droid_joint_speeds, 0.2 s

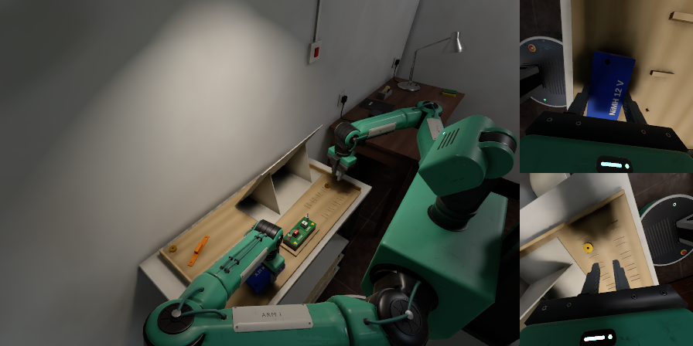R joints 102 71 -98 132 -86 89 -10, 418 -305 126, 1 0 -100, -95 31 0, 24. L joints 106 47 -119 132 85 -70 167, 417 191 37, 1 1 -100, 99 -10 1, 57. Torso joints 528. Camera 137 567 882, 47 -59 -65, -79 -62 -1

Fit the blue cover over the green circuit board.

[0.00, 0.00, 0.00, 0.00, 0.00, 0.00, 0.00, 0.78, 0.04, 0.01, 0.03, 0.01, 0.06, -0.03, -0.19, 0.53, 0.001]
